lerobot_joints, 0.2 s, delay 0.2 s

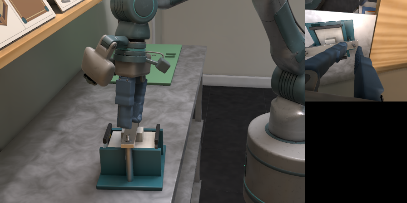R joints -63 27 72 7 68 60, 305 594 160, -1 24 -97, -1 97 24, 26. Torso joints 16. Base. Camera -118 1296 574, 41 -81 -41, -90 -44 -2
{"j1.pos": -62.6, "j2.pos": 27.4, "j3.pos": 71.9, "j4.pos": 7.2, "j5.pos": 68.4, "j6.pos": 60.0, "grip.pos": 29, "t1.pos": 16.2, "forward.pos": 0.0, "left.pos": 0.0, "turn_left.pos": 0.0}

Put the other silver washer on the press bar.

{"j1.pos": -57.0, "j2.pos": 21.1, "j3.pos": 80.1, "j4.pos": 4.6, "j5.pos": 70.7, "j6.pos": 68.5, "grip.pos": 29, "t1.pos": 16.2, "forward.pos": 0.0, "left.pos": 0.0, "turn_left.pos": 0.0}
